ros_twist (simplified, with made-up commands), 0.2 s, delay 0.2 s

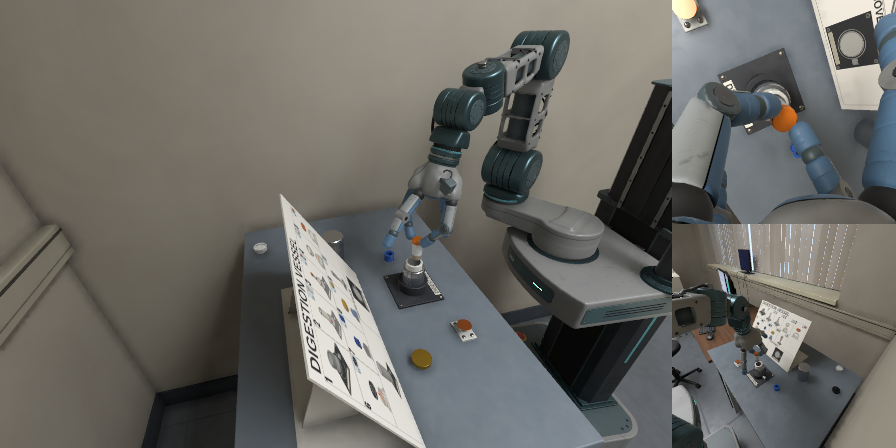R 464 60 159, 29 17 -94, 51 -86 0, 18, tips 0 -17 157, 97 0 156, 0 20 157, -100 0 155. Base. Camera 674 608 572, -5 -84 -54, -99 11 -7

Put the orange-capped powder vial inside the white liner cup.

twist: {linear: {x: -0.003, y: -0.001, z: -0.004}, angular: {x: 0.00, y: 0.00, z: 0.00}}
gripper: {position: 0.003}
thumb: {thumb_x: 0.000, thumb_y: 0.000, thumb_z: 0.000}
index: {index_x: 0.000, index_y: 0.000, index_z: 0.000}
middle: {middle_x: 0.000, middle_y: 0.000, middle_z: 0.000}
ring: {ring_x: 0.000, ring_y: 0.000, ring_z: 0.000}
cmd_vel: {linear: {x: 0.000, y: 0.000}, angular: {z: 0.00}}
